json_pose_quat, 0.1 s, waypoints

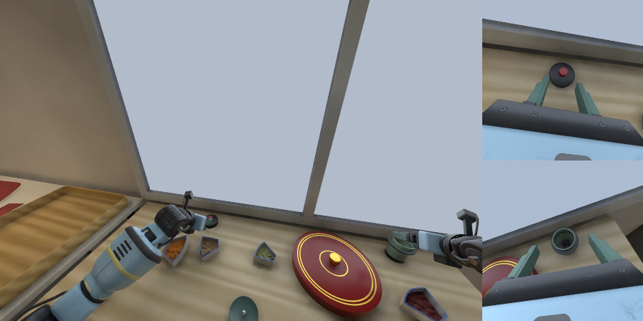R 672 -443 133, 74 -8 -67, -11 -99 -1, 96. L 657 284 68, 72 -8 -69, -12 -99 0, 51. Base. Camera 211 20 580, 88 20 -44, 22 -97 0
{"right": {"position": [0.672, -0.443, 0.133], "rotation": [0.020, 0.913, -0.051, 0.405], "gripper": 0.096}, "left": {"position": [0.657, 0.284, 0.068], "rotation": [0.022, 0.917, -0.054, 0.396], "gripper": 0.051}, "base": [0.000, 0.000, 0.000]}

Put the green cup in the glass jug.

{"right": {"position": [0.674, -0.443, 0.125], "rotation": [0.017, 0.910, -0.052, 0.411]}, "left": {"position": [0.659, 0.284, 0.067]}, "base": [0.000, 0.000, -0.001]}
